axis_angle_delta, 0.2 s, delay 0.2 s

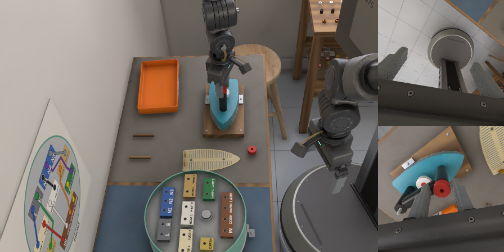R 453 -229 923, 0 0 -100, 64 77 0, 37. L 347 201 1052, 0 0 -100, 0 -100 0, 110. Base. Camera 712 675 1930, -9 -62 -78, -96 27 -10

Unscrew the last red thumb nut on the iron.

right position: 0.0 0.0 0.0; rotation: 0.00 -0.01 -1.00 55.8
left position: 0.0 0.0 0.0
base: 0.0 0.0 0.0
